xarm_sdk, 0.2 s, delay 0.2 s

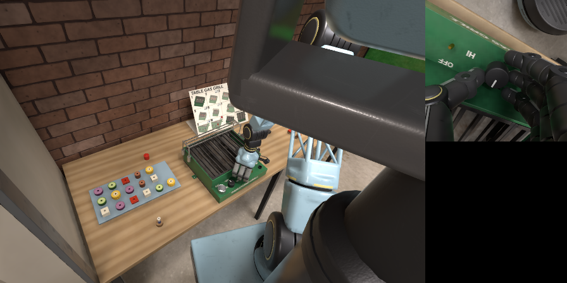R 538 -118 87, -3 3 -100, -74 67 4, 31, tips 0 -27 176, 30 19 177, 0 27 178, -30 19 177. Base. Camera -72 294 947, 69 -26 -68, -27 -96 9
arm.set_servo_cartesian([538.1, -118.1, 87.4, 177.5, 0.0, -132.4])
arm.set_gripper_position(170)
arm.move_thumb(0.0, -27.1, 175.9)
arm.move_index(30.3, 18.8, 176.6)
arm.move_middle(0.0, 26.7, 178.5)
arm.move_ring(-30.3, 18.9, 176.6)
base.move(0.0, 0.0, 0.0)

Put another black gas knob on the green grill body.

arm.set_servo_cartesian([538.0, -118.5, 82.2, 177.6, -0.1, -132.4])
arm.set_gripper_position(86)
arm.move_thumb(0.0, -19.1, 173.9)
arm.move_index(30.3, 18.6, 177.0)
arm.move_middle(0.0, 16.0, 175.7)
arm.move_ring(-30.3, 18.7, 177.0)
base.move(-0.1, 0.0, 0.0)
